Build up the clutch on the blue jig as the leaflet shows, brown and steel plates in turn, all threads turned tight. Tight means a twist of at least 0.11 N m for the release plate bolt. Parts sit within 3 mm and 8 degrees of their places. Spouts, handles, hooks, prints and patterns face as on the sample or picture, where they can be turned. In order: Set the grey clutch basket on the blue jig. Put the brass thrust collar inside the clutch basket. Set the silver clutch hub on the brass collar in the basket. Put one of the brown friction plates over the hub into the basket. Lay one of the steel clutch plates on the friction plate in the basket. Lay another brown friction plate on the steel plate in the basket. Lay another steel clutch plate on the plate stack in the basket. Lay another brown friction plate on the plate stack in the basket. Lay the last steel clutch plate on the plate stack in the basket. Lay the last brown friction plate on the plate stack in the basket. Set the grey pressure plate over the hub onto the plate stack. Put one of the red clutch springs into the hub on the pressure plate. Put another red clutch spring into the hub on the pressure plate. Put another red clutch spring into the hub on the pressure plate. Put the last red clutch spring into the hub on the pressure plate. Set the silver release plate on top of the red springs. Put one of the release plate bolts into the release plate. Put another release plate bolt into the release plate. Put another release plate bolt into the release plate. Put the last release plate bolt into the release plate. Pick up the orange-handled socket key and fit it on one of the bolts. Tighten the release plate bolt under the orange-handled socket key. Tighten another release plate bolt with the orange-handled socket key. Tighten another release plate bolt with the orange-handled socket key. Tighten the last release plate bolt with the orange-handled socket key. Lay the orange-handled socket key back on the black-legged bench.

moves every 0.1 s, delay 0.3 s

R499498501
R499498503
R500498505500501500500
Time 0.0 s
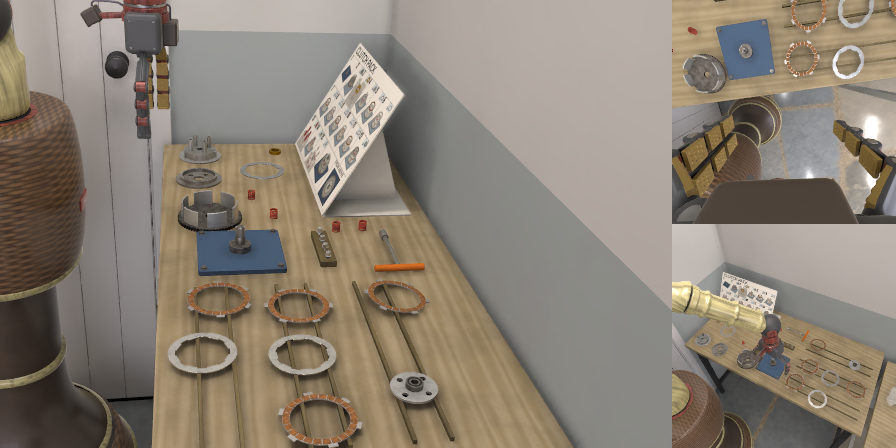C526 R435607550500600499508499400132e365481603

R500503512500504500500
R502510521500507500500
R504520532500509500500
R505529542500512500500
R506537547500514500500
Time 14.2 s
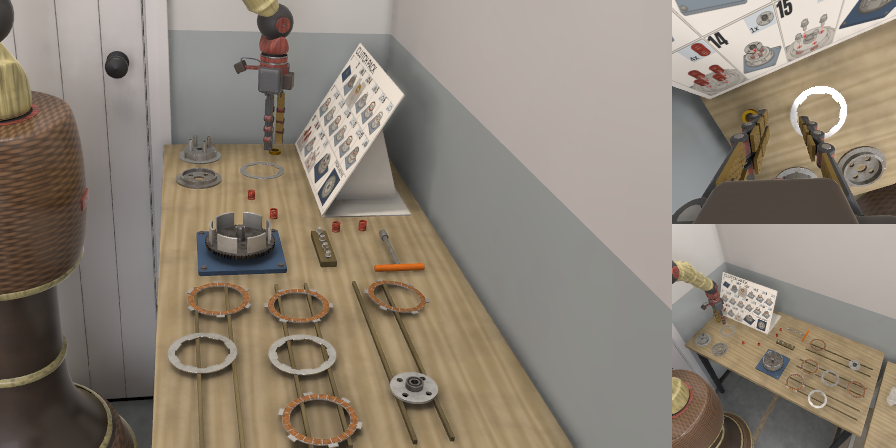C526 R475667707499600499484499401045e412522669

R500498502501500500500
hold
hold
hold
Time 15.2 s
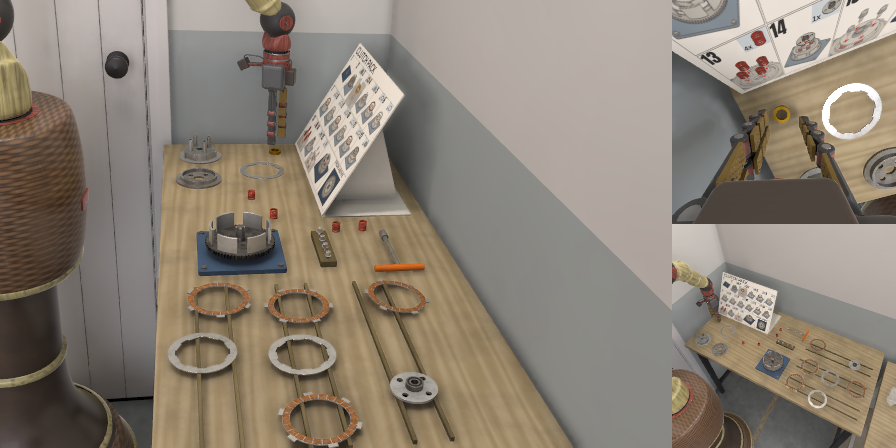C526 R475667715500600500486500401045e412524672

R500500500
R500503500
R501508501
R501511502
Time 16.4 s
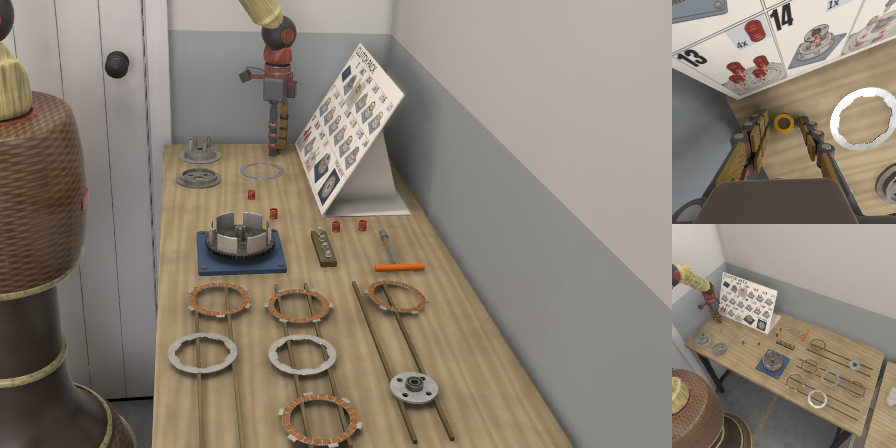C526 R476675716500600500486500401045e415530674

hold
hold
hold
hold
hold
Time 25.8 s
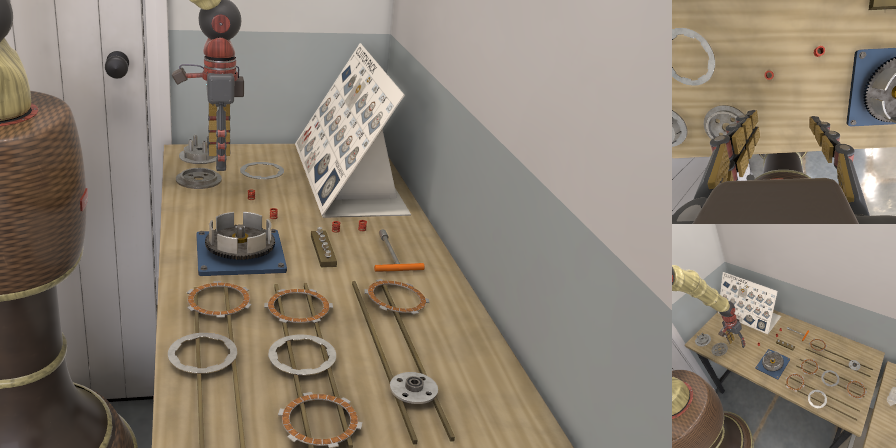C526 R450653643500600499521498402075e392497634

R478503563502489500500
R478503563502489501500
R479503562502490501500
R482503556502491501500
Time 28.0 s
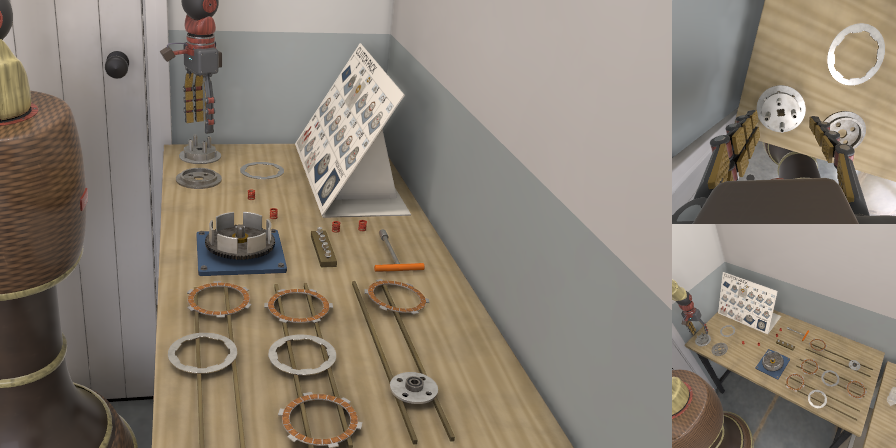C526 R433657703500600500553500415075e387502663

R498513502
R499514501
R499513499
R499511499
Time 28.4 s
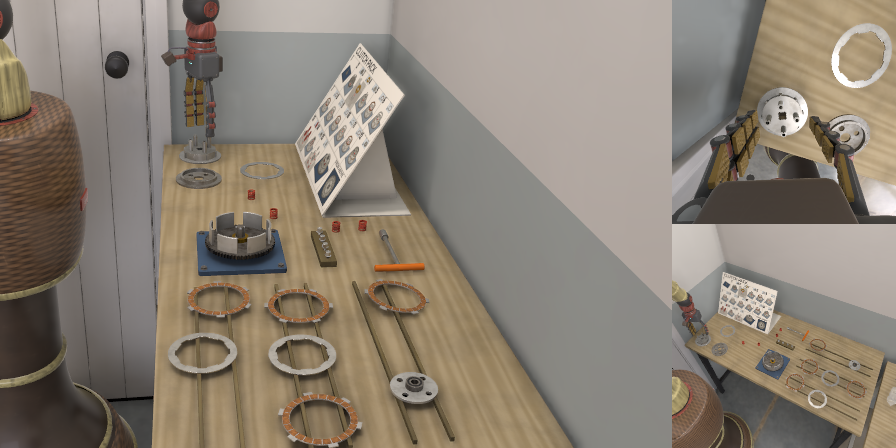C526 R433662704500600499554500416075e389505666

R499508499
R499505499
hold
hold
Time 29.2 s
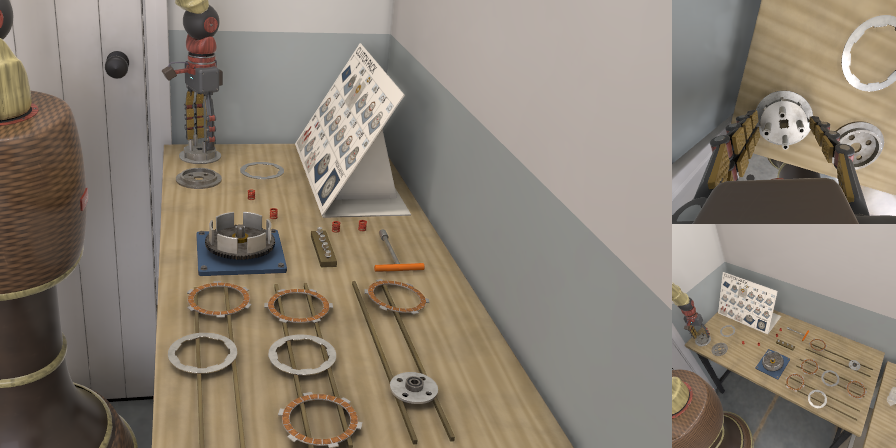C526 R433669705500600500554500416075e392509669

hold
hold
hold
hold
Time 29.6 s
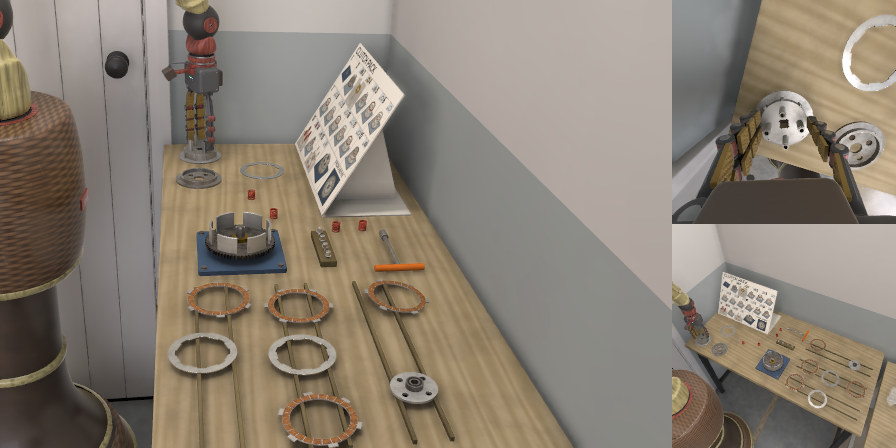C526 R433669705500600500554500416059e392509669

R499498498500500500492
hold
hold
hold
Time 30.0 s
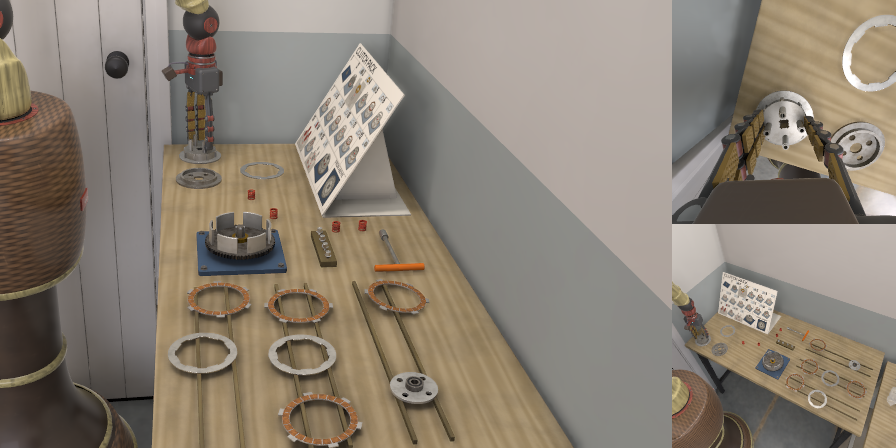C526 R433669705500600500554500416058e392509669

hold
hold
hold
R500493499
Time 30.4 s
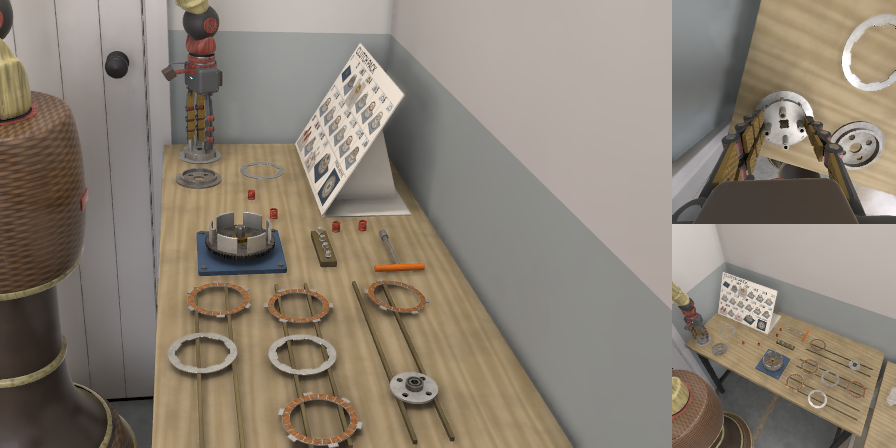C526 R433669704500600500554500416058e392509669

R500488497
R503482489500499500500
R506479478500498500500
R512478464500497500500
R516481451500496500500
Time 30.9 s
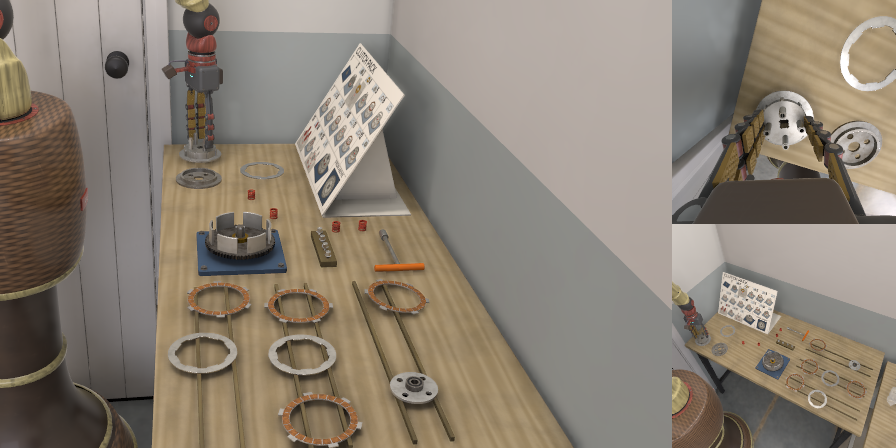C526 R433666704500600500554500416058e391507666

R519485443500495500500
R520488438499495500500
R520490436499495500500
R521490436499495500500
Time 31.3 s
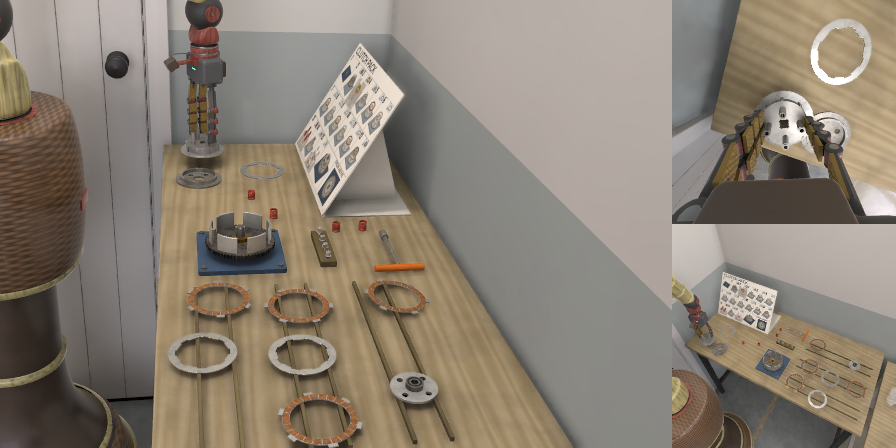C526 R438659688500600501558501419058e390501654

R521489436499495500500
R521489437498495500500
R521489436498495499500
R521489436499495499500
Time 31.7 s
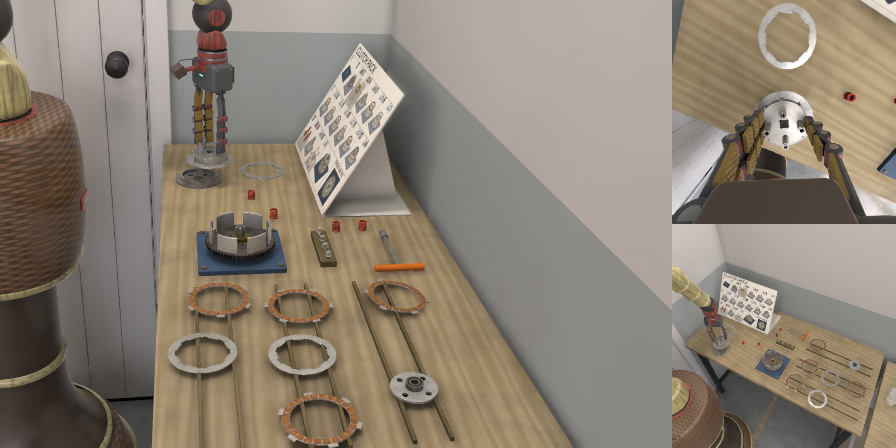C526 R446655661499600501564501423058e392498639

R521489436499495500500
R521489436499494500500
R522489436498494500500
R521490436498495500500
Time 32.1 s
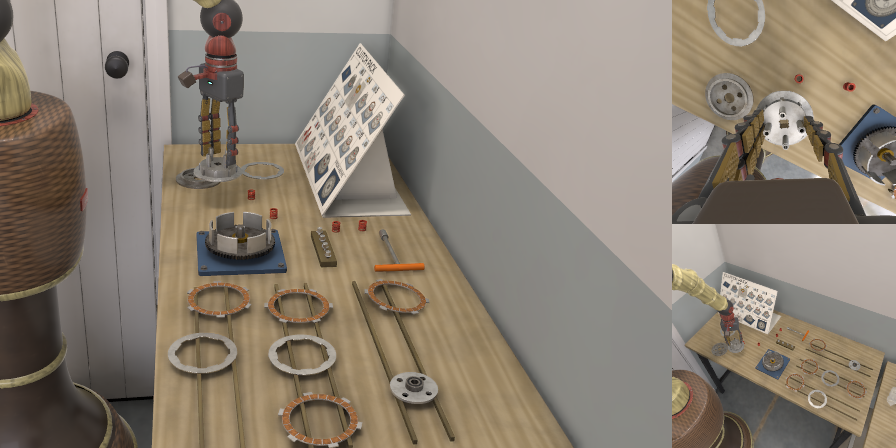C526 R454651635499600501569501428058e394496626

R521490436499495500500
R521491437499495499500
R519495444499496499500
R516501453498496500500
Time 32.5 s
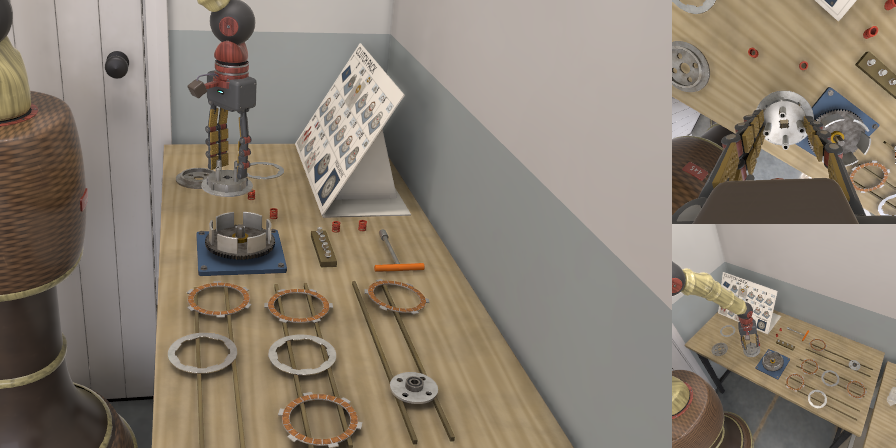C526 R462648608499600500575501434058e397497614

R510509468498497500500
R507513481
R502513492
R500509498
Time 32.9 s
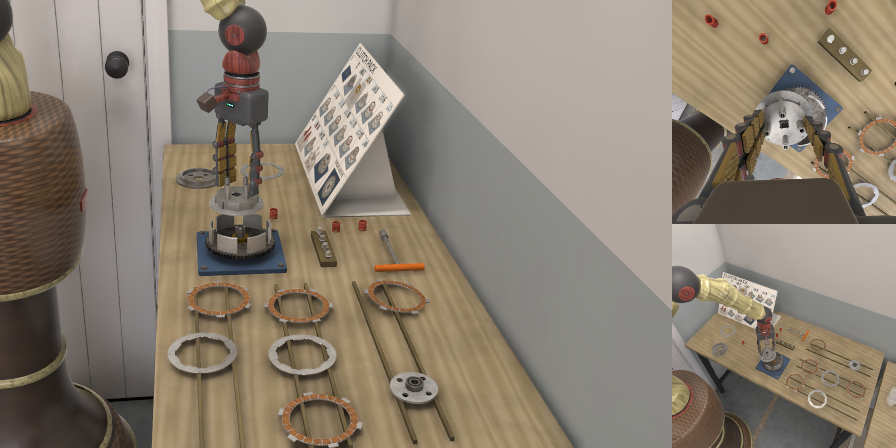C526 R468647586499600500579501438058e401501605

R499504501
hold
hold
hold
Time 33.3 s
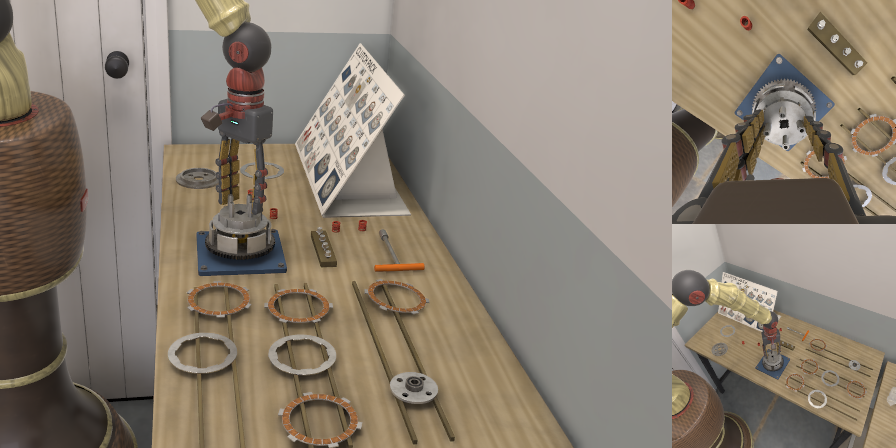C526 R469653583499600499579500439058e404504603

hold
hold
R498498502
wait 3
R499499500
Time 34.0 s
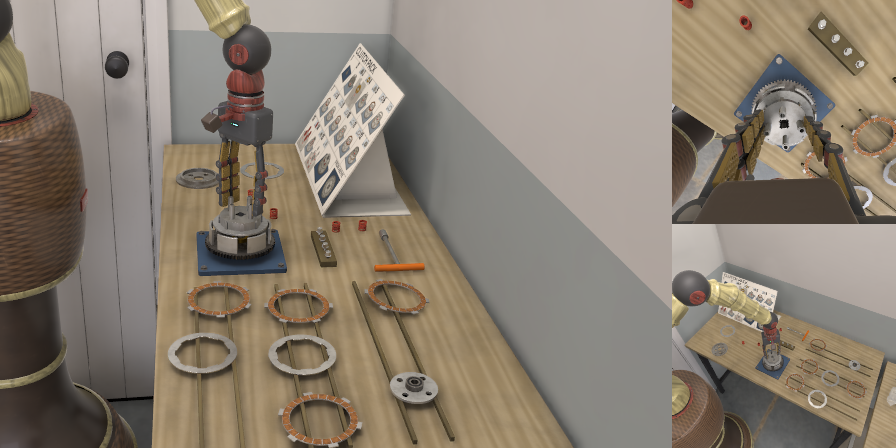C526 R469653583499600499579500439058e404504603

R499500500
R499502500
R499503500
R499502500
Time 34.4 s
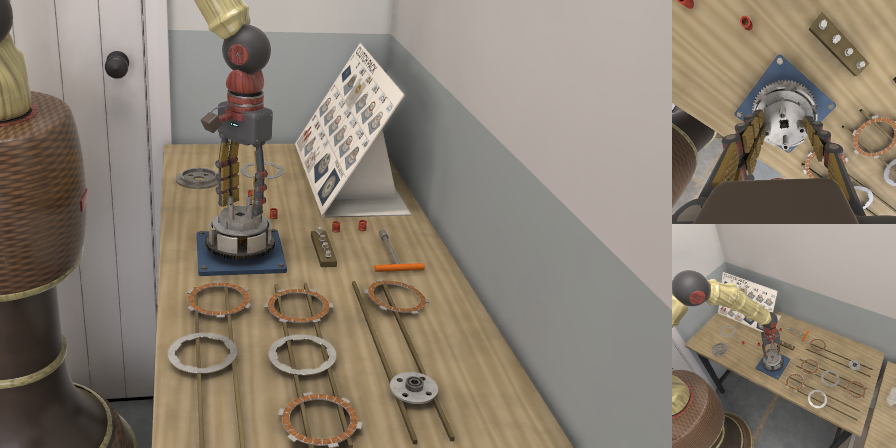C526 R469653583499600499579500439058e404504603

R499501500
hold
hold
hold
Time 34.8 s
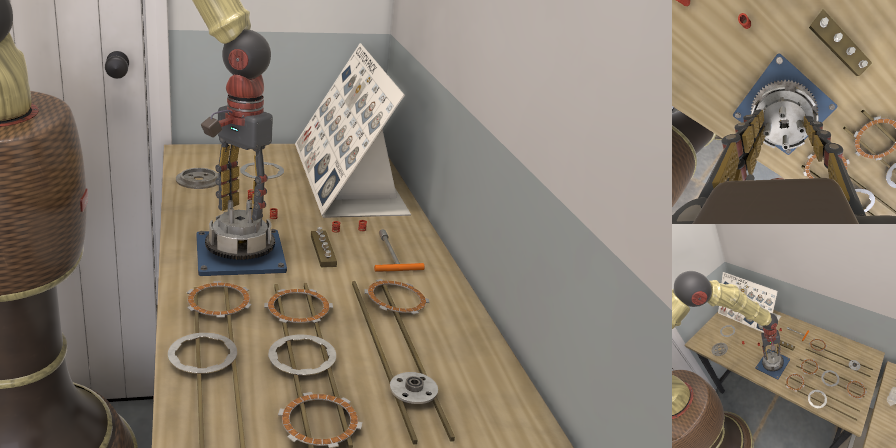C526 R469655583499600499579500439058e405505603

R499499501
R499502501
R499505501
R499507500
R499506500
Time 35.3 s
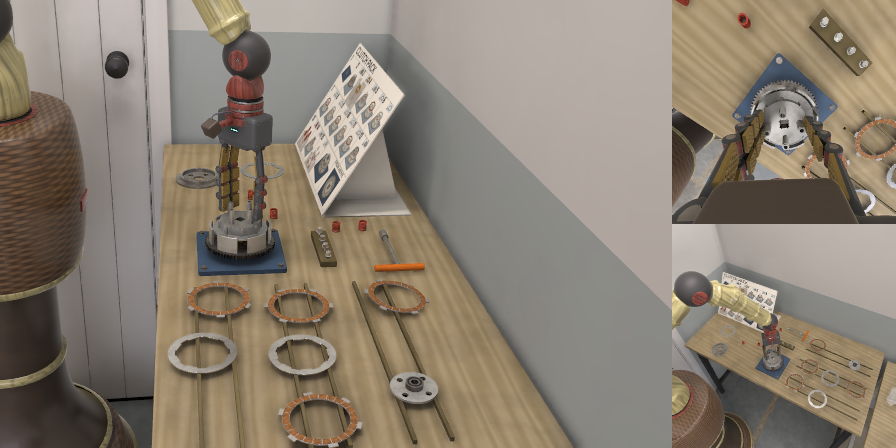C526 R469656583499600499579500439058e406506603

R499503500500500499500
hold
hold
hold
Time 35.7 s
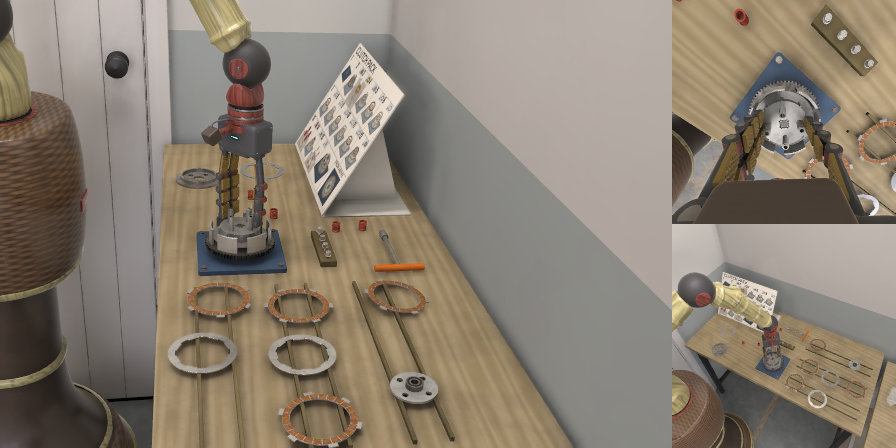C526 R469659583499600499579500439058e407507602

hold
R499499501500500500511
hold
hold
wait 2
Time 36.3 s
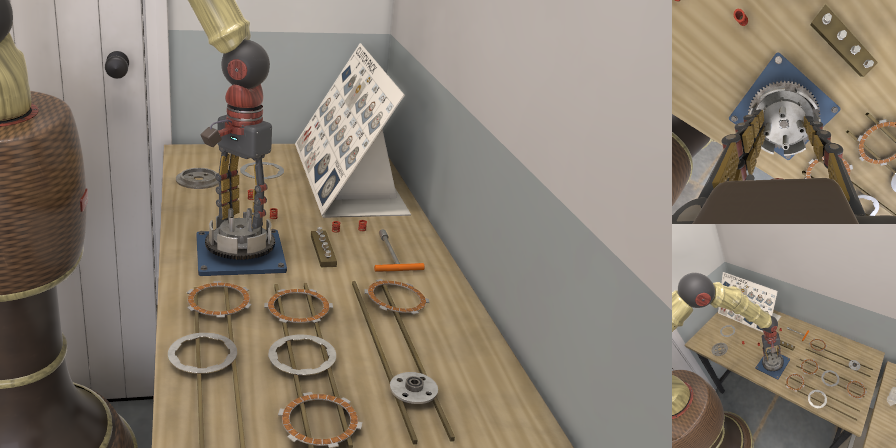C526 R469659583500600499579499439058e407507602

hold
hold
hold
R499494500
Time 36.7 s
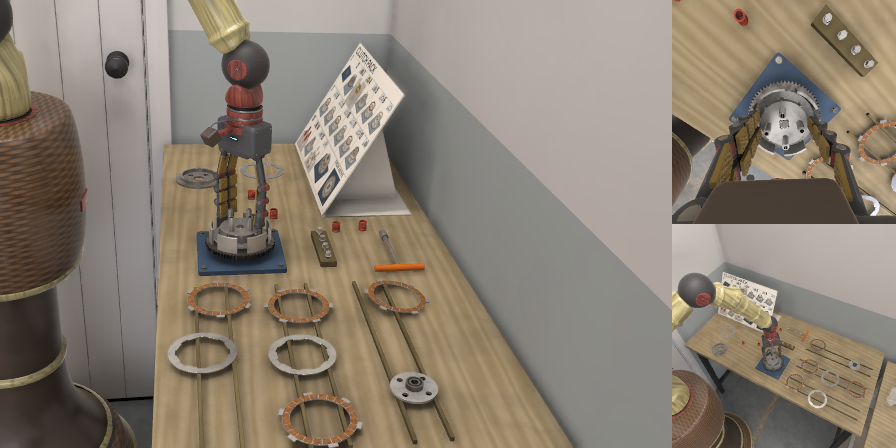C526 R469659583500600499579500439069e407507602

R499488500
R499480497500501500500
R498476493500503500540
R498475482500508500540
R496479471500514500540
R495489457500519500540
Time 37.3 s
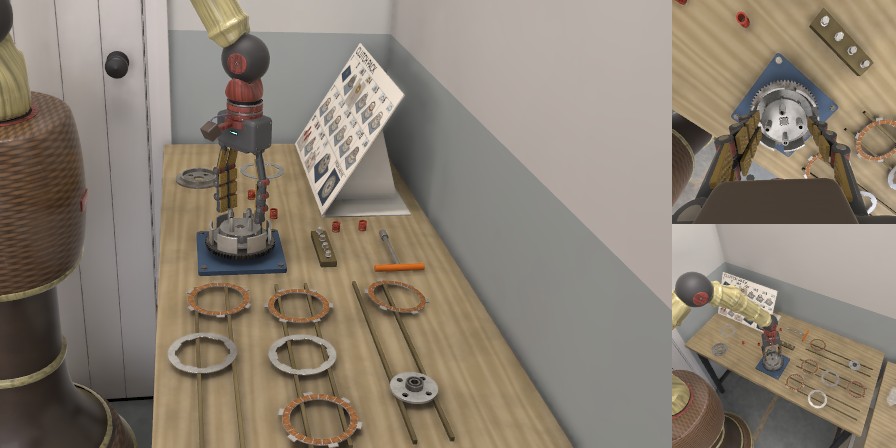C526 R469654582500600499579499438069e404504603

R495499448500523500540
R495512444501525500540
R495521446500525500540
R494529450500523500540
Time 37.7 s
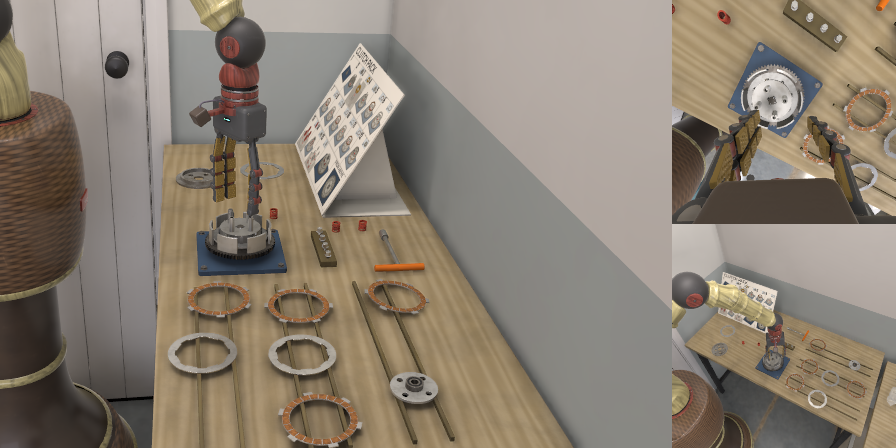C526 R467648568500600499564499423073e401503595

R494533456499521500533
R495532465499517500500
R497527474499512499500
R498518485499507499500
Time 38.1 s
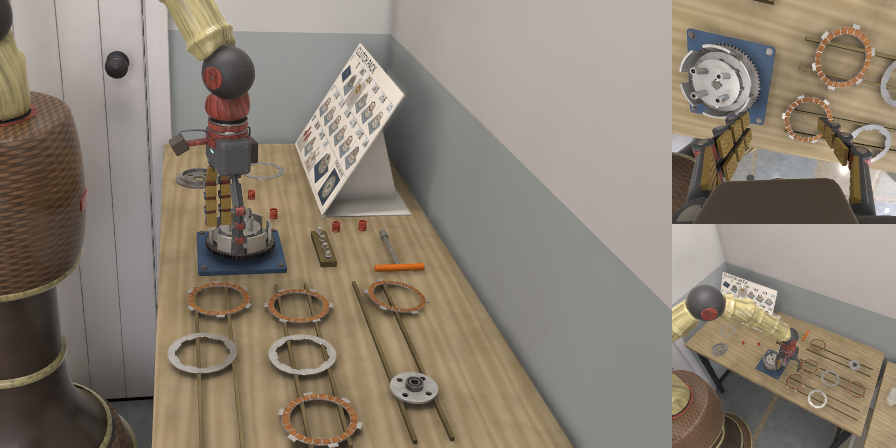C526 R465658546500600501534501406106e405512581

R497511494
hold
R499500501499500500500
hold
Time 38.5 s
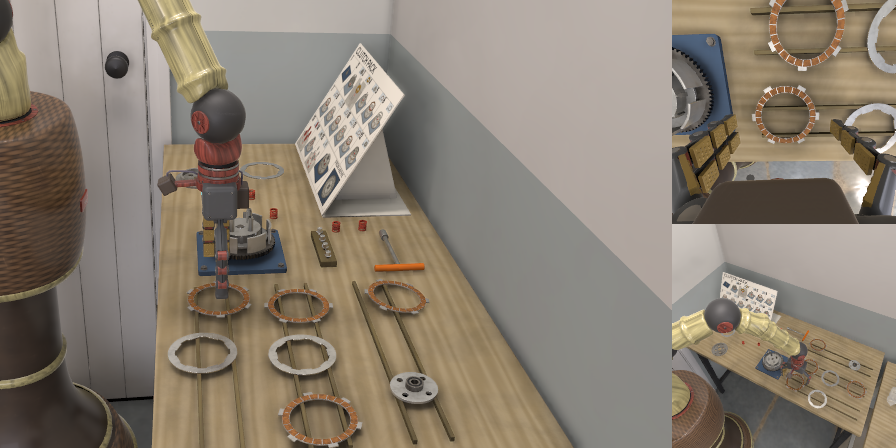C526 R464668536500600501518501402126e407519575

hold
R499501501
R499504501
R499509502
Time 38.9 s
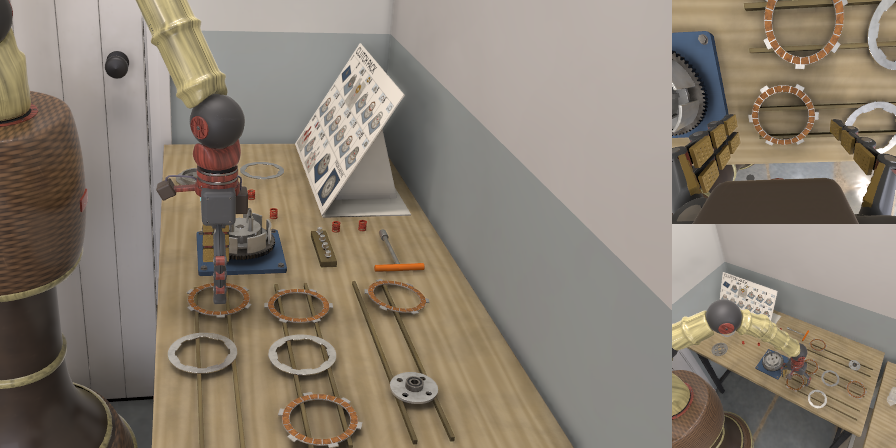C526 R463669536500600500518500402126e408520575

R500512502
R499513502
R499512501
R499509500
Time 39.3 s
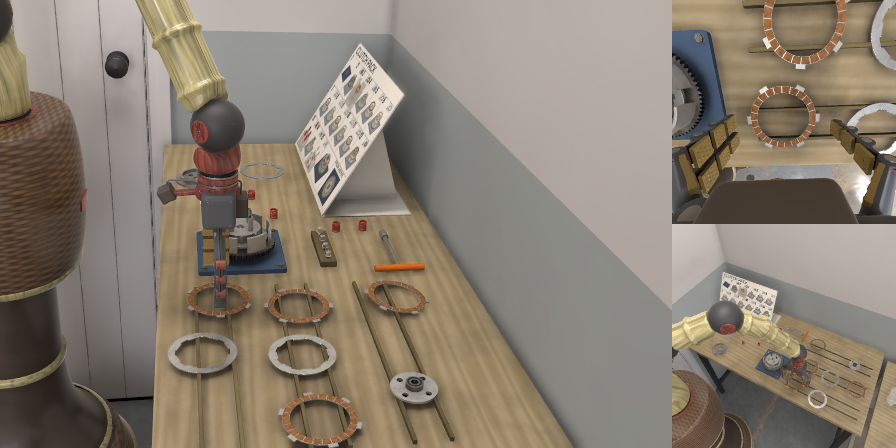C526 R464672536500600500518500402126e409522574

R499505500
hold
hold
R499498501500500500485
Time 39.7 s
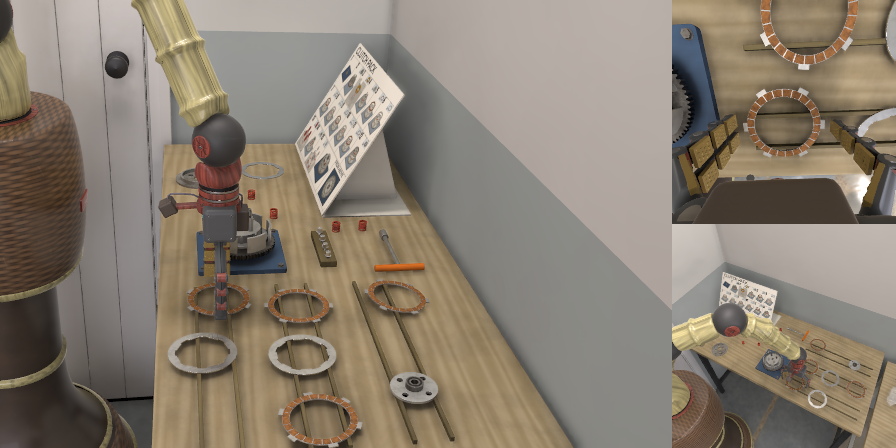C526 R464677536500600500518500402126e411525573

hold
hold
hold
hold
hold
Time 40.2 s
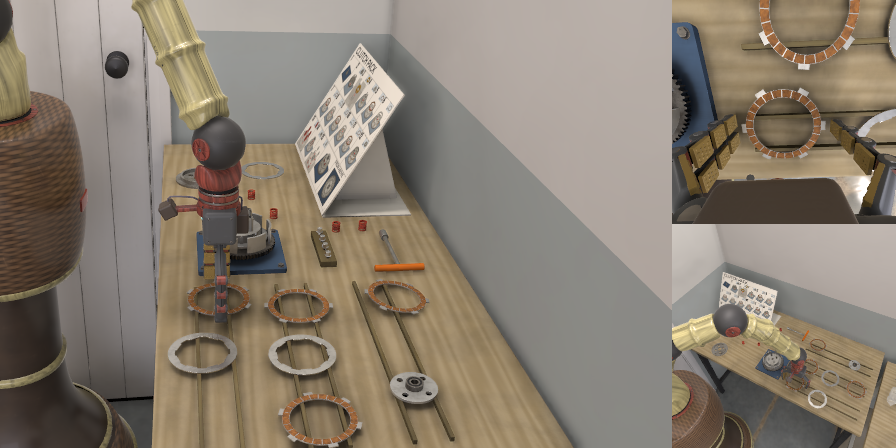C526 R464678536500600500518500402126e411525573

hold
hold
R499498501500500499496
hold
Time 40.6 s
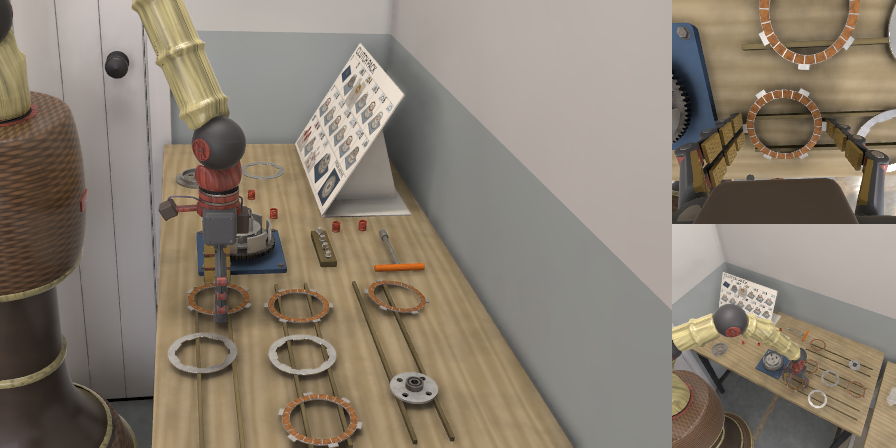C526 R464678536500600500518501402114e411525573

hold
hold
hold
hold
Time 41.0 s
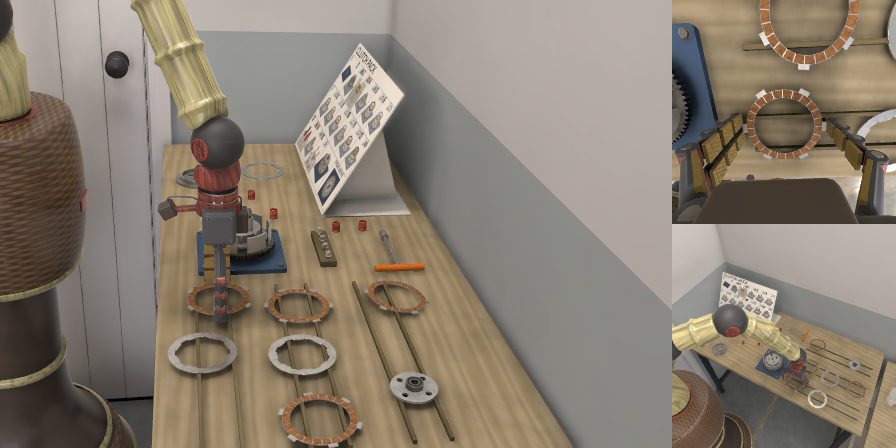C526 R464678536500600501518501402114e410525573

hold
R499494501
R499488502
R499478507
R499470515
R500461525500500501500
R502456533
R503456541
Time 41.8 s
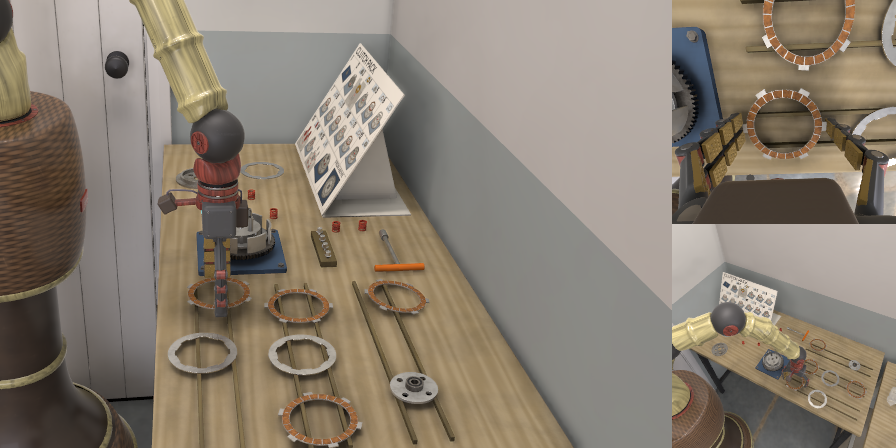C526 R464672538501600500518500402114e408520576

R503461547501501501500
R503469552
R503479554
R503492552502500501500
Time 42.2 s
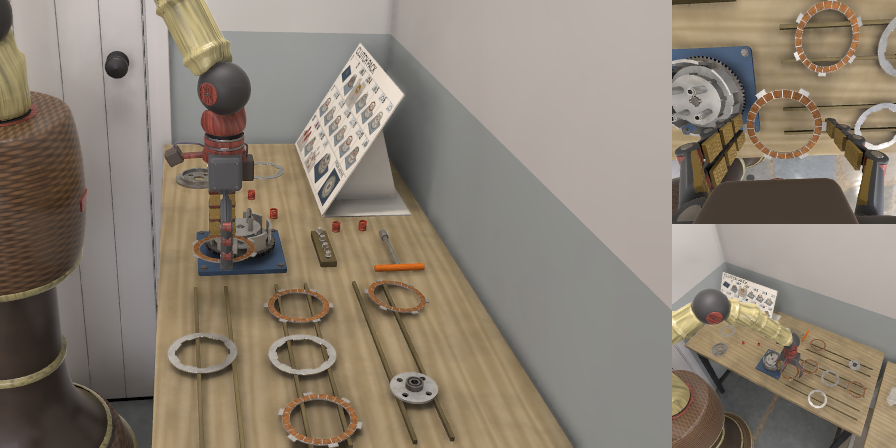C526 R465655552500600500518500402114e403507589

R502503547
R501515535
R501522523
R500525511
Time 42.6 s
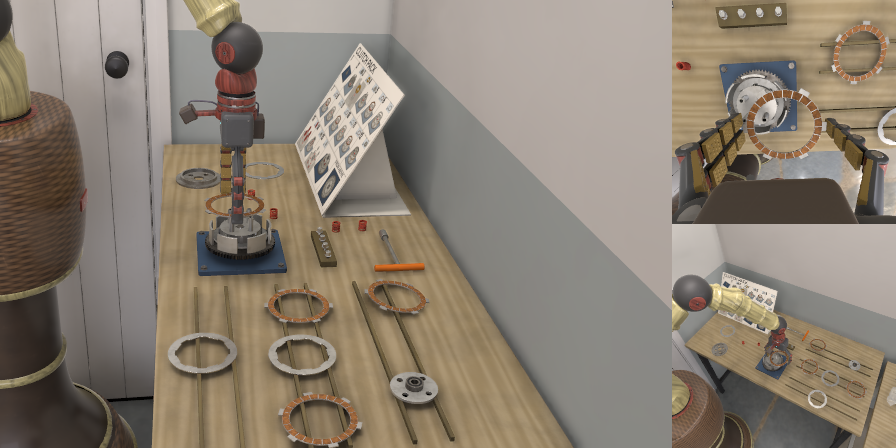C526 R468649573499600501517501401114e402503599

R499524503
R498518500
R499510500
R499503500
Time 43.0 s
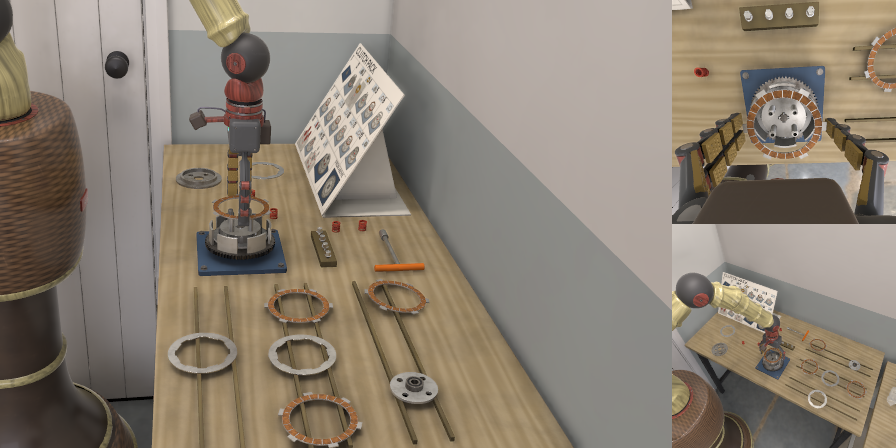C526 R469658582498600502517502401114e407508600

hold
hold
R499498501
hold
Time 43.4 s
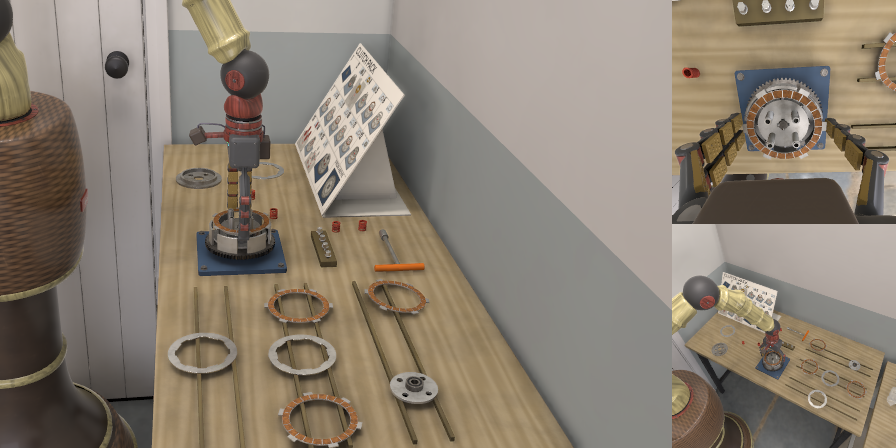C526 R469663581499600502517502402114e409510600

R499500501
R498501501
R498503501
R498504501
R499508501
R499510501501500500500
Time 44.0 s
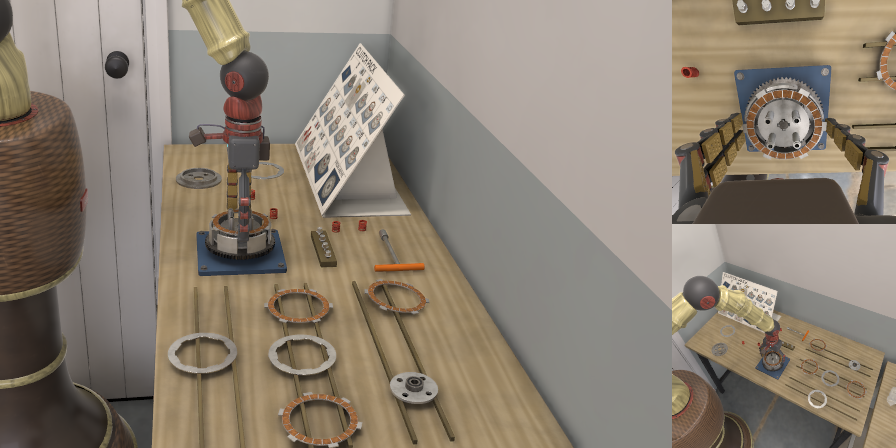C526 R468664581499600502517502401114e409510600

R499510501
R499508501
hold
hold
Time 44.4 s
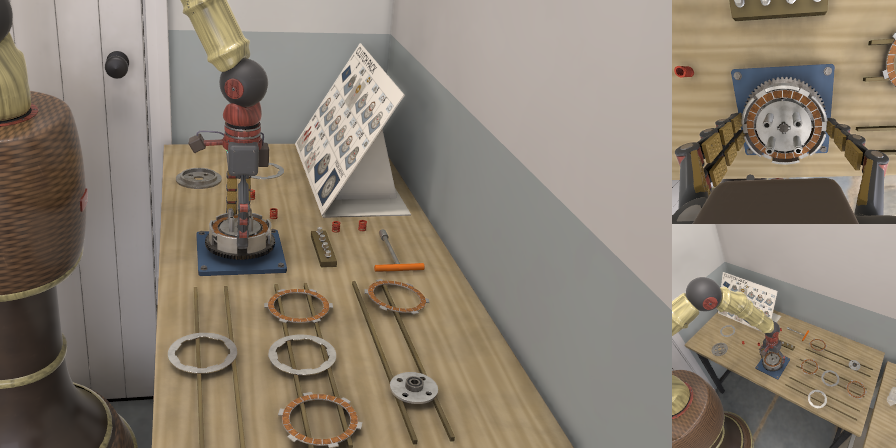C526 R468668582498600502517502402114e411513599

R499499500
hold
R499499500500500500512
hold
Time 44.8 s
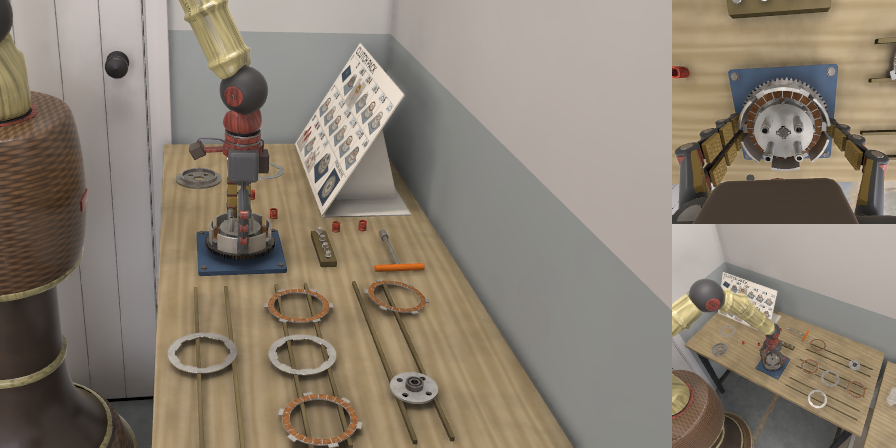C526 R468669582499600502517503402114e412514599

Re505499499
hold
hold
R499498501
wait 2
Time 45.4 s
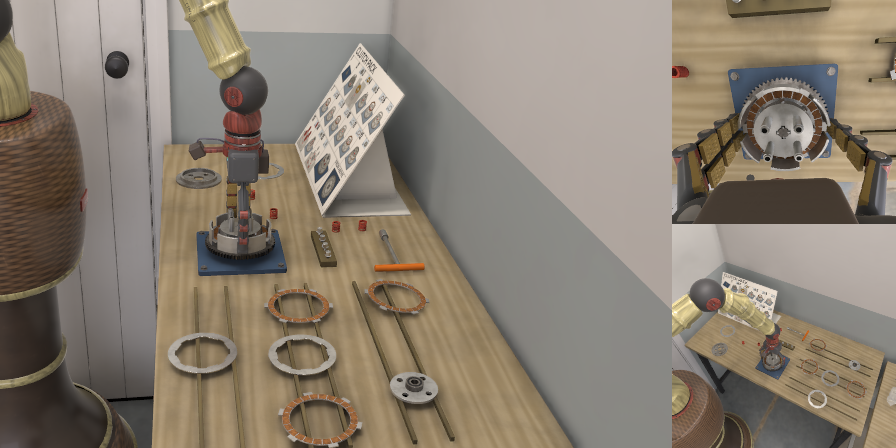C526 R468670581499600502517503402123e412514598

hold
R499494500
R499488500
R499478501
R499470502
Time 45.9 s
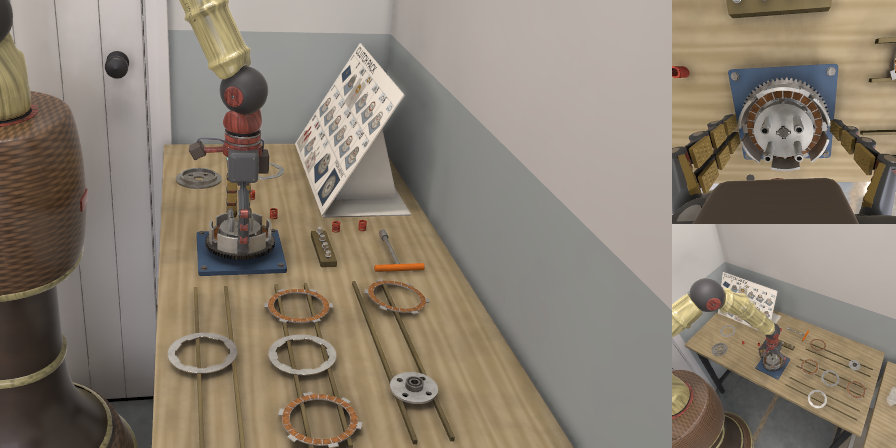C526 R468669582498600503517503402126e412514599

R499466507
R498466515500501501486
R498474529500502503500
R497482542500502505500
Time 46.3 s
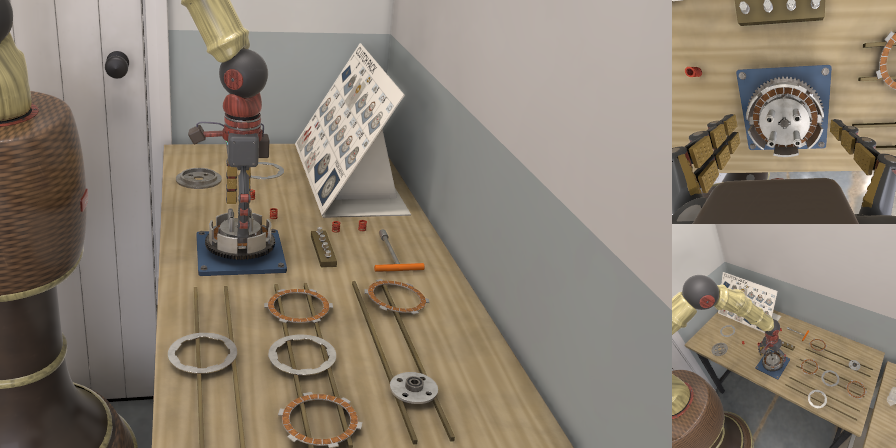C526 R468659582499600502517503402126e407507601

R497492553500503506500
R497499560501503506500
R496506563501503506500
R495509563501503506500
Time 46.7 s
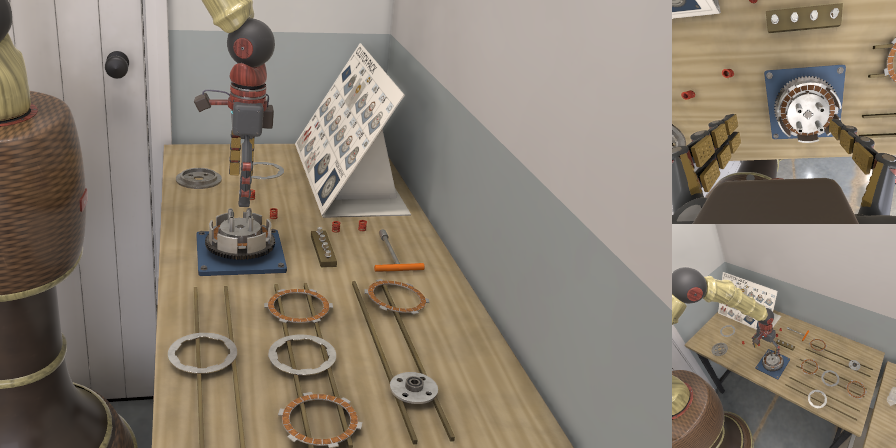C526 R468651598494600502514503401118e405503610

R495511563501504506500
R495513563501504506500
R496514562501503506500
R496515562501503506500
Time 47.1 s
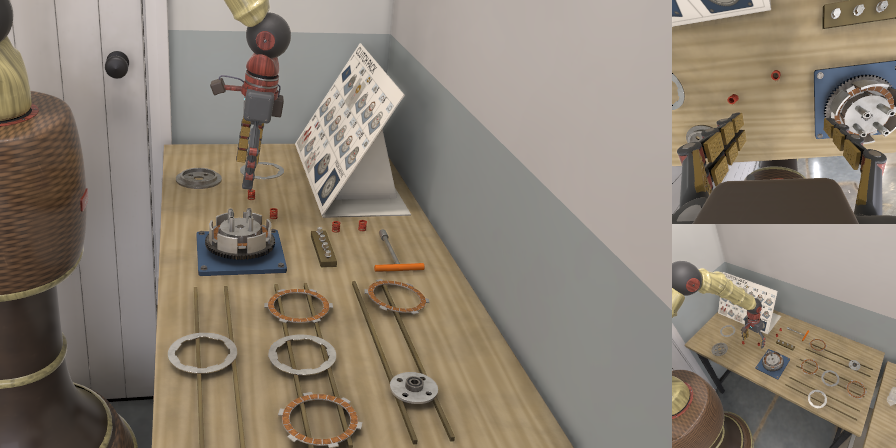C526 R468655624485599503508504400112e410506622

R496514562501504506500
R496514562501504506500
R496514561501503505500
R496514560501503505500
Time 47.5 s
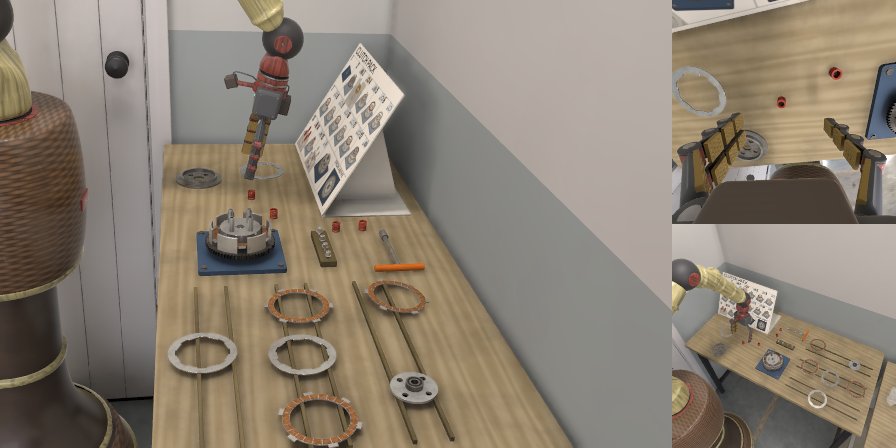C526 R468661650477597503503504400112e416513636

R496512554501503505500
R497510545501503505500
R498507531501502503500
R498504519
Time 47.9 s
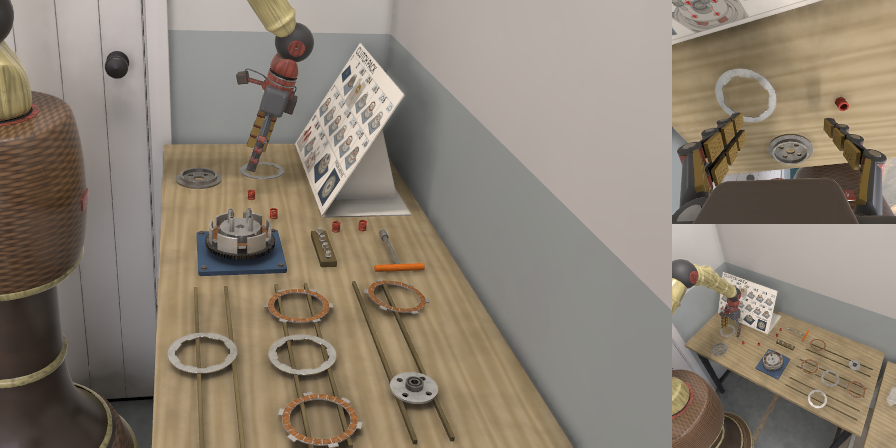C526 R467667675469595504499504400112e421522650

R499501509501501500500
hold
hold
R500499499501500500500
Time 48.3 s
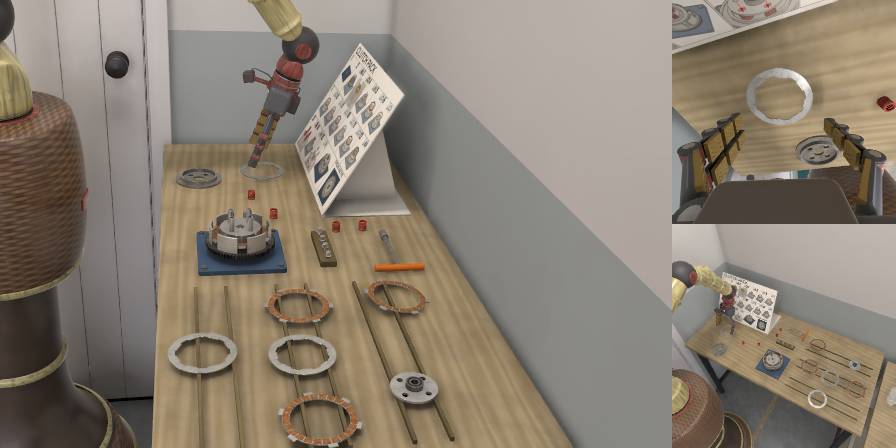C526 R467669685466594504497504400112e423526655

hold
hold
hold
hold
